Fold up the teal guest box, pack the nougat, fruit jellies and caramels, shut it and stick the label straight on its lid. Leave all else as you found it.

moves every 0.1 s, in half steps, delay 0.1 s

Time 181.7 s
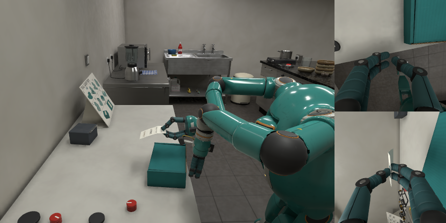C520 R505610482402517502517599500000t500494645i512506645m488506646e572578551 L532629433486599503523500597003t500511645i512490646m488491646e564566361

B465512474
B476508481
B489504490
hold
hold
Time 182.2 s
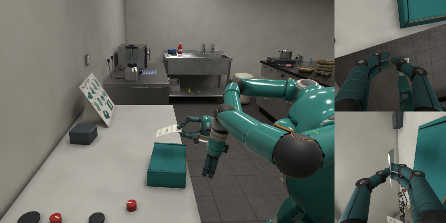C520 R516610484402517508517599499000t500494645i512506645m488506646e587578548 L539629434486599504529500596003t500511645i512490646m488491646e567566360

hold
hold
hold
hold
hold
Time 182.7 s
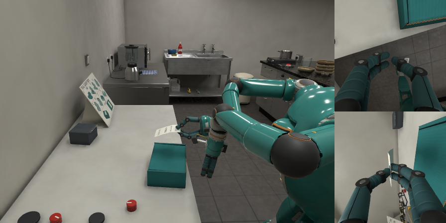C520 R515610485402517508517598499000t500494645i512506645m488506646e587578549 L539630434487599504529500596003t500511645i512490646m488491646e567566360

R497526497 L480498511506478494500
R499548493 L460494522514456489500
R497560494500498500500 L453496526517448486500
R497554494 L453496526517446486500
R500534497 L454496525517446489500
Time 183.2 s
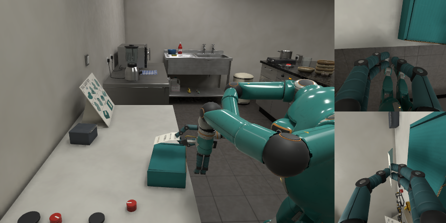C520 R515622483402517508517598499000t500494645i512506645m488506646e587586546 L530629440494599511492488599003t500511645i512490646m488491646e564569364

L454494525517448489500
L454494525516448487500
L454496525516448487500
L456496526517448489500
L454496525517446489500e488504520
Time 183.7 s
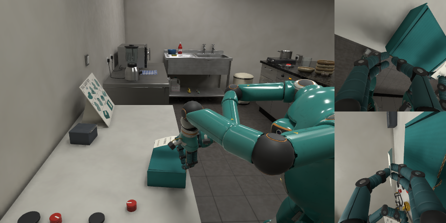C520 R515623483402517507517598499000t500494645i512506645m488506646e587587546 L517627447497597524443478579004t500511645i512490646m488491646e560572370

L454496525517448489500e488502520
L456494526517448489500
L457496528516448487500
L457494528516448487500
L460494531517448489500
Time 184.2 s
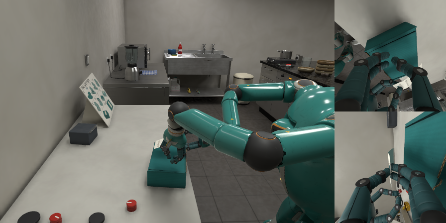C520 R515623483402517507517598499000t500494645i512506645m488506646e587587546 L505626455494593536410479538004t500511645i512490646m488491646e556573376

Rt500508497m500489495 L463492531517448489500
L466492533517446489500
L467492538517446489500
L468490539517448489500
L470488541517448486500
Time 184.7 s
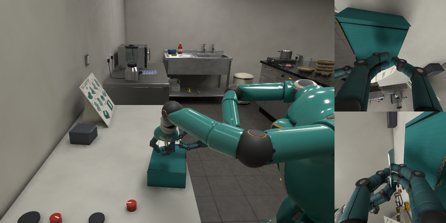C520 R515623483402517507517598499000t500493645i512506645m488506646e587587546 L495623465483588545402489486004t500511645i512490646m488491646e554575383

L473488541517448486500
L475490541516450490500
L486494525510470493500
L496498507503490497500
hold
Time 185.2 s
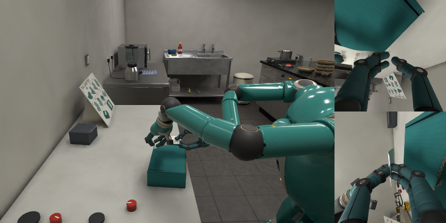C520 R515623483402517507517598499000t500493645i512506645m488506646e587587546 L490621473476585547411500454004t500511645i512490646m488491646e552574388

hold
R499518499500500497500 L501514516
R499536499499500493500 L501528533
R501544501499498487500 L501534541
R504540501499498482500 L502530540
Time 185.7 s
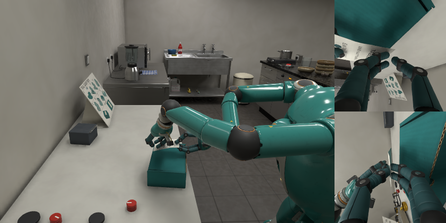C520 R515629483403523507523597498000t500493645i512506645m488506646e587589546 L490626479476585547411500454004t500511645i512490646m488491646e551577393

R506530500499500476500 L504530538
R504520499499500473500 L502530534
R501508499499500482500 L501518521
R500504500
hold
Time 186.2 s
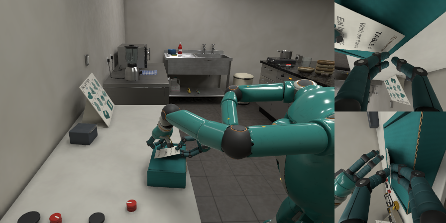C520 R516635483408539507539592497000t500493645i512506645m488506646e587588547 L490632486476585547411500454004t500511645i512490646m488491646e550580399

hold
L500500500
hold
L500508500
L500520500
L500528500
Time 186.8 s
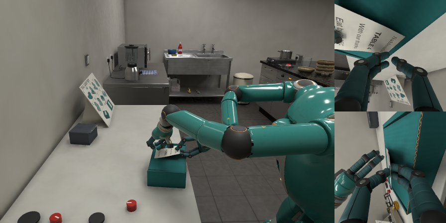C520 R516635483408539507539592497000t500493645i512506645m488506646e587588547 L490634486476585547411500454004t500511645i512490646m488491646e550581399

L500526500
L500520500
R501500499
Li500498502
L499516496i500497503
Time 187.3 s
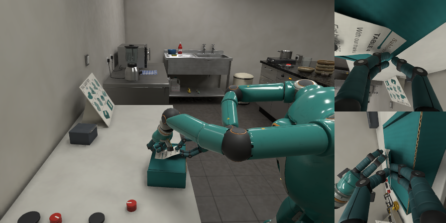C520 R516635483408539507539592497000t500493645i512506645m488506646e587588546 L491636486476585547411500454003t500511645i512492644m488491646e550582399

Li500496503
Rt500505498i500495498m500494497 Li500496504
Rt500501500i500500501m500499500 Li500495504
Rt500498500i500502500m500502500
Rt500497500i500503500m500503500 Li500494504
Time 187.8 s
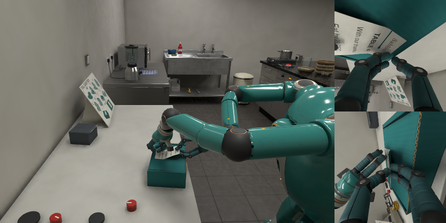C520 R516635483408539507539592497000t500492646i512507646m488507647e587588547 L491635486476585547411500454002t500511645i512493645m488491646e550582399

Rt500496499i500504499m500503499 Li500493504
Rt500493500i500508500m500507500
Ri500509500m500506500 Li500492504
Ri500510501 Li500492504
Rt500498500i500510501m500502500 Li500491505
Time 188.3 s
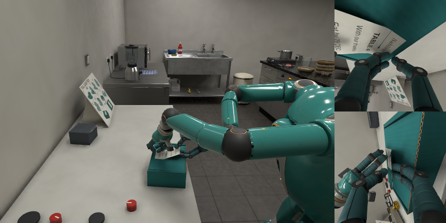C520 R516634483408539507539592498011t500485646i512512645m488515647e587588547 L490635486475585547411500454003t500511645i512492646m488491646e550582399

Ri500511502
Ri500511502 Li500491505
Ri500511502
Ri500511502 Li500490504
Ri500511502
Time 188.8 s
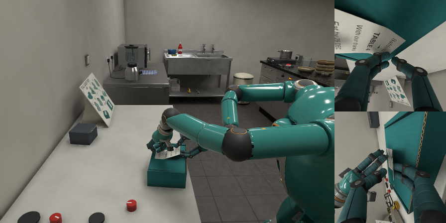C520 R516634483408539507539592498014t500484645i512514646m488515647e587588547 L491635486475585547411500454003t500511645i512492646m488491646e550582399

Ri500512502 Li500489504
hold
R507508499i500512502
R516508499i500512503 Li500488505
R525510498i500512502
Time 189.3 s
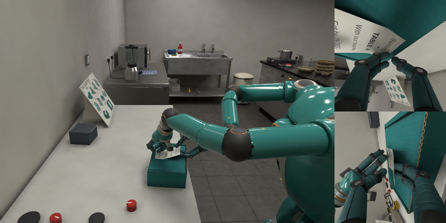C520 R517633483408539507538592498016t500484645i512517647m488517647e587588547 L490635486475585547411500454003t500511645i512491646m488491646e550582399

R531510498499500499500m500498499
R534510498m500497499
R535510496i500510500m500496498
R540504501e501496504 L499514499i500495503
R552492508 L499502499i500496502
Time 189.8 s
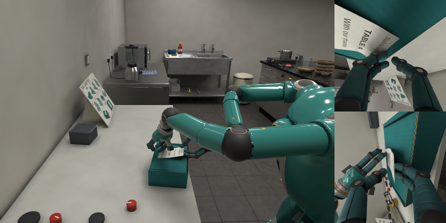C520 R525634482408539506539592498016t500484645i512520647m488515646e587588548 L491635486476585547411501454007t500511645i512484649m488491646e550582399

R548474529m500499500 L513492499i500498501
R528466554i500501500 L541488499i500499500e506478469
R513462571i500498500m500501501 L545492498i500504498
R509464575i500496499 L525510498i500507497
R505476559i500494499 L506524500
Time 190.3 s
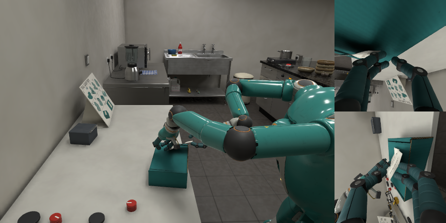C520 R533625497408539506539592497019t500484645i512525648m488515647e593580563 L498633485475585547411500454006t500511645i512486648m488491646e551579394

R501492530i500494499 L497528500
R500500506i500494499 L499522499i500502499
Ri500495500 L500518497500500500500
Ri500495500
Li500500501
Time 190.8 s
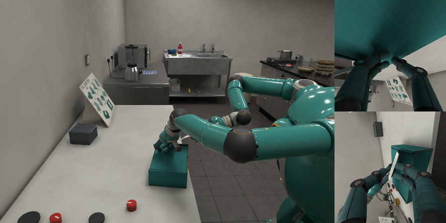C520 R533623500408539506539592497015t500484645i512517647m488515647e595579567 L498636486475584548411500454003t500511645i512491645m488491646e551580394

L497508494
L497496494
L511486494
L538482496i500500501
Ri500501500 L544492496
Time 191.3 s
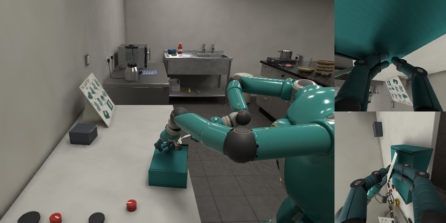C520 R533623500408539506539592497014t500484645i512515647m488515647e595579567 L501633485475585547411500454004t500511645i512490647m488491646e551578391

L524510499i500500499
L504522501i500500499
Ri500501499 L499526501
L500522500
Ri500501500
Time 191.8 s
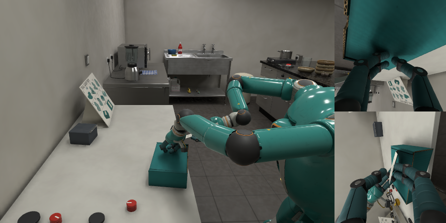C520 R533623500408539506539592497014t500484645i512516646m488515647e595579567 L505636485475585547411500454003t500511645i512491645m488491646e551579390

hold
Ri500501500 Li500498502
Ri500501500 L499506496
L499492496i500497503
L514484497i500496503
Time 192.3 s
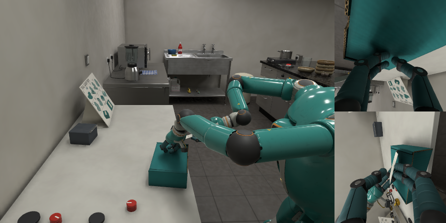C520 R533624500408539506539592497015t500484645i512517646m488515647e595579567 L505636485476585547411500454003t500511645i512491646m488491646e551579390

L540480498i500498501
L544492496i500500499
L524510499i500501499
L504522501i500501499
Ri500500501 L499526501
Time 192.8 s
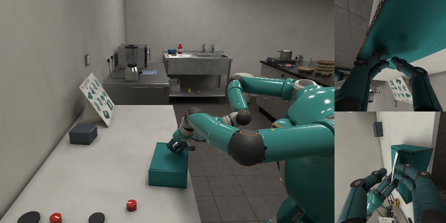C520 R533623500408539506539592497015t500484645i512517646m488515647e595579567 L512635484475585547411500454004t500511645i512489647m488491646e552578387

L499520499
hold
Ri500499500
hold
Li500499502
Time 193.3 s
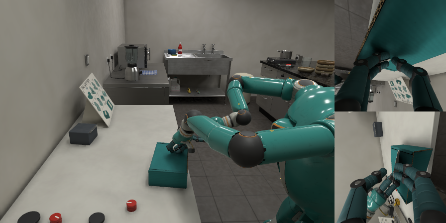C520 R533623500408539506539592497015t500484645i512517647m488515647e595579567 L512636485475585547411500454003t500511645i512491645m488491646e552579387

Li500498502
hold
Ri500499499 Li500498502
Li500497502
hold
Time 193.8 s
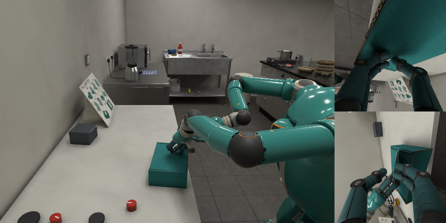C520 R533623500408539506539592497015t500484645i512516646m488515647e595579567 L512636485475585547411500454003t500511645i512491646m488491646e552579387

R497500500
Li500497502
R497500500 Li500497503
Ri500501500 Li500496503
hold
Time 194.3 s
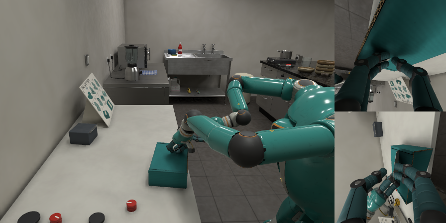C520 R533623500408539506539592497015t500484645i512516646m488515647e595579567 L512636485475585547411500454003t500511645i512491646m488491646e552579387

hold
Ri500501501
Rt500497500i500504501m500503500 L499512499t500503500i500493502m500497500
Rt500488500i500514501m500511500 L500488494t500511500i500482502m500488500
Rt500487500i500517500m500512500 L500458489t500518500i500475501m500482500e504470490
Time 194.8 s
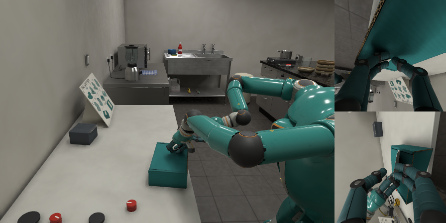C520 R533624500408539506539592497021t500481645i512521647m488518647e595579567 L512635484476585547411500453010t500514645i512487648m488488646e552578387

Ri500516499 L502436473t500515500e510458473
R500500500i500511499 L508436451i500492498
R500504500i500506499 L511446436i500501499
L509442432
Ri500500499 L511446434
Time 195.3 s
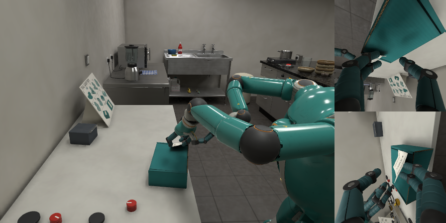C520 R533623500408539506539592497044t500471645i512537646m488527647e595579567 L513619471475585547411500454040t500529645i512471647m488473646e558568374

Ri500498500 L511448436
Ri500496500 L506466458
Ri500495501
Ri500495501
Ri500496500 L499502501
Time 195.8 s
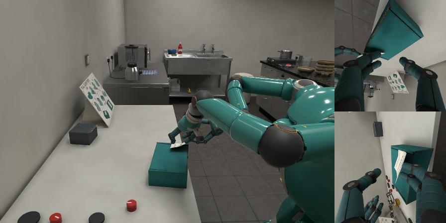C520 R533623501408539506539592497042t500471645i512533646m488527647e595579567 L515611462475585547411500454040t500529645i512472647m488472646e562565367

Ri500496500
hold
hold
R501502499
hold
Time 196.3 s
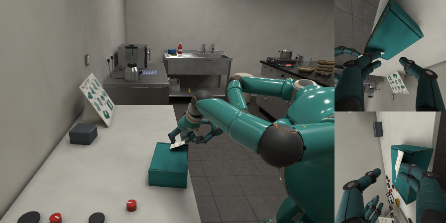C520 R533623500408539506539592497040t500471645i512529646m488527647e595579566 L515611462475585547411500454040t500529645i512472647m488472646e563565367

hold
R500490497
R500482492501500501500i500501500
R496484484503502503500
R493490476507502504500
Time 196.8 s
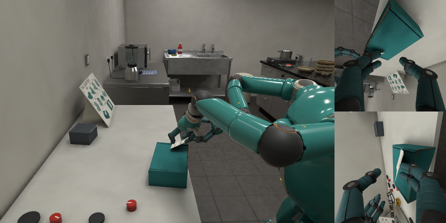C520 R533621499408538507538592498040t500471645i512529646m488527647e594578565 L515611462475585547411500454040t500529645i512472647m488472646e562565367

R491496470508504506500
R491500467510504507500
R488502467510504507500
R489502469510504507500i500501501
R491502467510504507500
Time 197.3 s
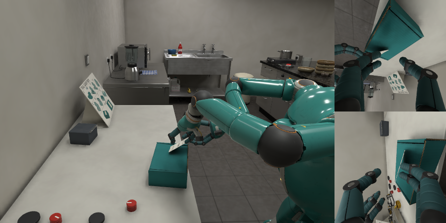C520 R529620490406531514532595506041t500471645i512530647m488527647e588579552 L515611462475585547411500454040t500529645i512472647m488472646e562565367

R491502467510504507500
R489502469511502506500
R489502472510502504500
R495500483504502504500i500500499
hold
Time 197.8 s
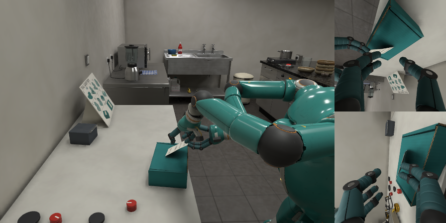C520 R527620483405525518527595513041t500471645i512530647m488527647e585581541 L515611462475585547411500454040t500529645i512472647m488472646e562565367

R500500500500500500500i500499499
hold
hold
R490502498504498504500 L479502510t500496500i500505500m500503500
R480506497510498510500 L457504519t500495500m500504500
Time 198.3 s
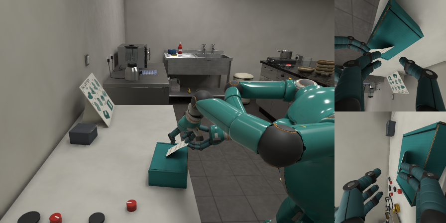C520 R526620483404523518526596514041t500471645i512530646m488527647e585581541 L513611462475585547411500454039t500529645i512472647m488473646e562565368

R475508497511498511500 L449506525i500506499
R475508497510498510500 L449504525500502500500t500495500i500506499m500504500
R480512497508498506500 L450504523t500495500i500505500m500504500
R487518498506498500500 L453506523500502500500i500504500m500504500
R496524499503498494500 L457514528t500495500i500504500m500504500
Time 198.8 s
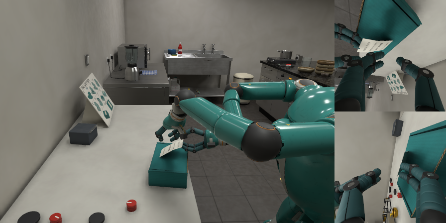C520 R520623482403515518519596523041t500471645i512530646m488527647e584582537 L499613469477585547410501455024t500521645i512480646m488479646e555569380

R501526499500498492500 L463522531t500495500i500505500m500504500
R504526499499500490500i500500501 L476532532m500504500
R504522501499500490500 L485540531t500495500i500504500m500504500
R503514500 L491546531t500495500i500505500m500504500
L494542528m500504500
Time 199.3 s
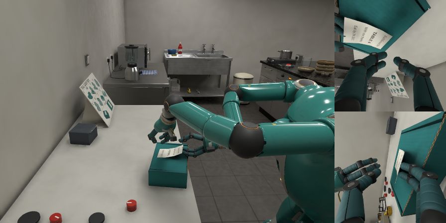C520 R521629482404522518526594522041t500471645i512530647m488527647e584585538 L493622478477585547410500456012t500514645i512486646m488484646e552574390

L498526518t500497500i500504500m500504500
Lm500504500
Ri500500499 L500500500t500499500i500501500m500499500
Lt500496498i500503499m500502499
Lt500500501i500501500m500502500
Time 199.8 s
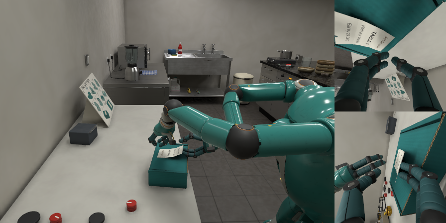C520 R521629482404522517526594522041t500471645i512530647m488527647e584585538 L493625480477585547411500455005t500511645i512490646m488487646e551576392

Lt500497499i500502499
Lt500495498i500504498m500504499
L500502503t500501500i500499500m500501500
R500502503500498500500 L501512513i500498501m500500501
R500502506500496500500 L503522523
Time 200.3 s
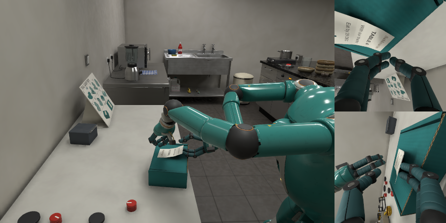C520 R521629482404522517526594523041t500471645i512530646m488527647e585585538 L493626482477585547411500455001t500509644i512492646m488490646e551576393

R498504507500494500500 L502526528
R498502507500494500500 L502524525
R500502503 L501514516
Rm500501500
Rm500502500
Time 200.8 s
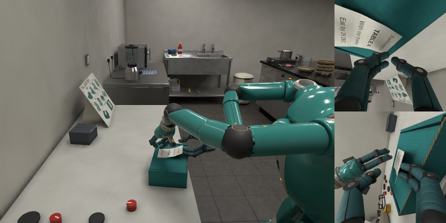C520 R520630483404523514525594523040t500471645i512530646m488527647e585584541 L493631487477585547411500455004t500511645i512490646m488490647e550579398

hold
Ri500500501 L501504501
Rm500503500 L500518503
L500532503500502500500
Rm500504500 L501534501e500510503
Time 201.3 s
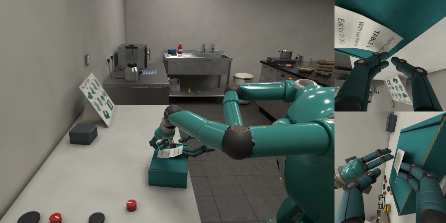C520 R520630483404523513525594523040t500471645i512530647m488526646e585584541 L493635487477585547410500456004t500511645i512490646m488490647e550581398

L500528500
Rm500504500
Ri500499499 L496522496
Rm500504500 Li500496504
Li500495504
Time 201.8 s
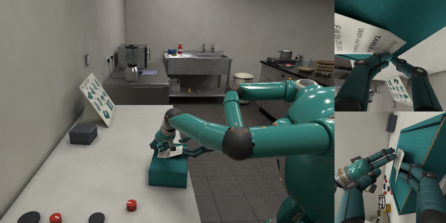C520 R521630483403523513525594523041t500471645i512531647m488526646e585584541 L494636488477584549410501456002t500511645i512493644m488490647e550581398

Li500494505
Ri500498499m500506501
Ri500498500 Li500493505
R500500500 Li500492506
R507500499m500506501 Li500491506
